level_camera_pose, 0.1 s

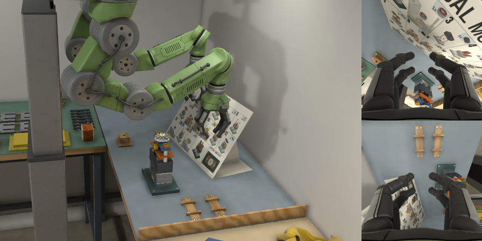R 149 658 1357, -1 100 0, -96 -1 -29, 30, tips 19 -23 147, 18 23 147, -18 23 147, -18 -23 146. L 98 663 1687, 0 100 0, 90 0 -45, 30, tips 19 23 147, 18 -23 147, -18 -23 147, -18 23 147. Base. Camera 1703, 3 42 91, 100 -7 0
R537664589499600500404499471030t500500500i500500500m500500500r500500500 L525666672500600500590500455030t500500500i500500500m500500500r500500500 B500500500

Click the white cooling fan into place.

R538665589499600500404499471030
